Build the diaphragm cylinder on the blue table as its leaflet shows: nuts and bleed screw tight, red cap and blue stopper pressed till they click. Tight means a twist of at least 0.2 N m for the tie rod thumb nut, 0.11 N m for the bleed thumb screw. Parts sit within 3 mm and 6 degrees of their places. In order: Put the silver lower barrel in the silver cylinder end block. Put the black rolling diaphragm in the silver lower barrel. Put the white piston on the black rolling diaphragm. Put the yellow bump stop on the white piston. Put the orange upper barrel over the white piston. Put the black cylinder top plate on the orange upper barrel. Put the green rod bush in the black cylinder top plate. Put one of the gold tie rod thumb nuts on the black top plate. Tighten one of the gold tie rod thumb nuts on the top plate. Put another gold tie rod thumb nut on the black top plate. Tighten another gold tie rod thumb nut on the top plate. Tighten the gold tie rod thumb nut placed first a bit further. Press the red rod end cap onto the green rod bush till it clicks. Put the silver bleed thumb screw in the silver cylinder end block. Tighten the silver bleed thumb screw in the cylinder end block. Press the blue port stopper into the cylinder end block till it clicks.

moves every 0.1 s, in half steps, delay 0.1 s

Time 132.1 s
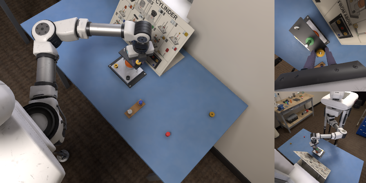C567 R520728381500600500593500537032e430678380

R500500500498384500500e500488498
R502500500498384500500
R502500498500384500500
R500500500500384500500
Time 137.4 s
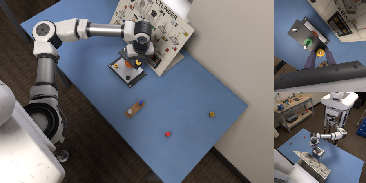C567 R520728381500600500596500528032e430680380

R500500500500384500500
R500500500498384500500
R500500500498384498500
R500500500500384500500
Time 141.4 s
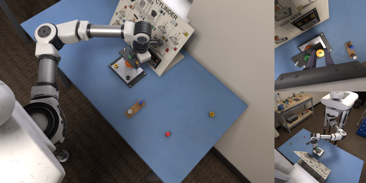C567 R520728381500600500543500410028e430684381

R500500500498416500500
R500500500498390500500
R500500500500384500500
R500500500500384500500e500494500
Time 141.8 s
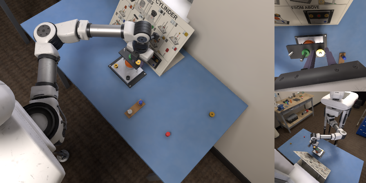C567 R520728381500600500585500448032e430682381

R500498500500384500500
R500500500498384498500
R500500500498384498500
R500500500498384500500
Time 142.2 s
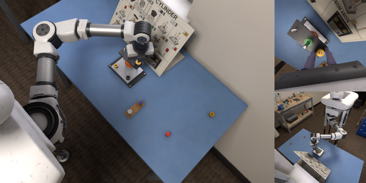C567 R520728381500600500596500528032e430680380

R500500500500384500500
R500500500500384500500
R500500500500384500500
R502500500498384500500
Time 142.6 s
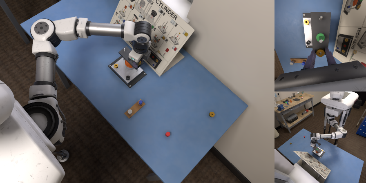C567 R520728381500600500545500589032e429677380

R502500500498384500500
R500500500500384500500
R500500498500384500500
R500500500500386498500
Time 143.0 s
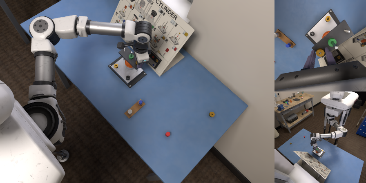C567 R520728381499600500465500594032e430673379

R500500500500386498500
R500500500498384500500
R500500498498384500500
R500500500500384500500
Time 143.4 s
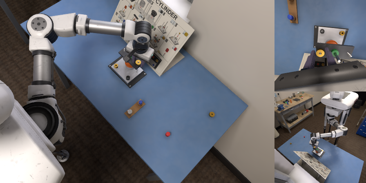C567 R520728381500600500407500538032e429668378

R500500500500390500487
R500500500500422500500e502492496
R500500500500458500500
R500500500
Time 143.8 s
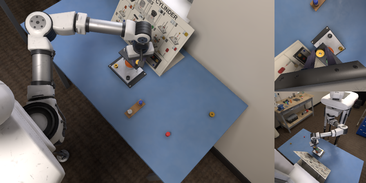C567 R520728381500600500403500474028e429664377

R500498500500496500500
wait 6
R500496500
hold
hold
R500496500500546500500
R500496500500592500500
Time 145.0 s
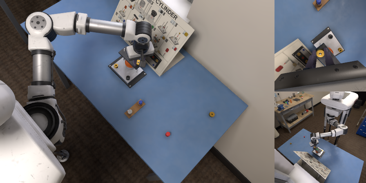C567 R520728381500600500405500470025e430664377

R500496500500614500500
R500496500500614500500
R500496500500616500500
R500496500502616500500
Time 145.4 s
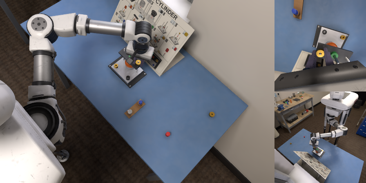C567 R520728381499600500408500540025e429669378

R500496500502616498500
R500496500500616498500
R500496500500616500500
R502496500500616500500
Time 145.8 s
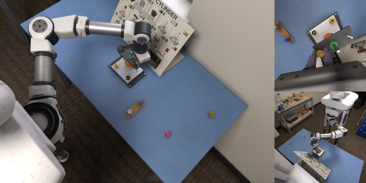C567 R520728381500600500467500595025e429673379

R502496500502616500500
R502496498502616500500
R500496498500616500500
R500496498500616500500
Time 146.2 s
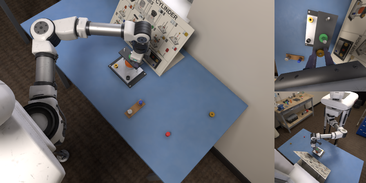C567 R520728381500600500547500588025e429677380

R500496498500616500500
R500496498500616500500
R500496498500616500500e500518502
R500496498500616500500
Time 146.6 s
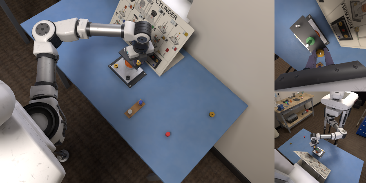C567 R520728381500600500597500525025e430680380

R498496498500616500500
R498496498502616500500
R498496498502616500500
R498496498500610500510
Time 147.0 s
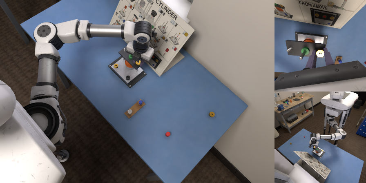C567 R520728381500600500584500446025e430683381

R498496498500578502507
R496496498500542502500
R496496498500516500500
hold
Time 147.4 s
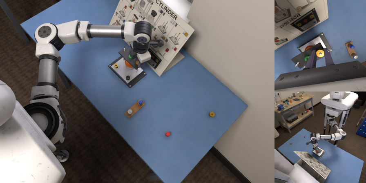C567 R520728381500600500542500409024e431684381

hold
hold
hold
R500500500
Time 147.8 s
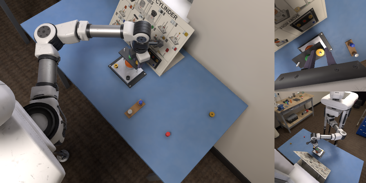C567 R520728381500600500540500408032e430684381

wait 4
R500502500
hold
hold
hold
R504480498
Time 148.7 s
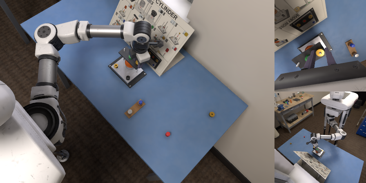C567 R520728381500600500540500408032e430684381

R512462494e512466498
R539460477500496500500e538464499
R569474458502492498503
R589494448502490496500
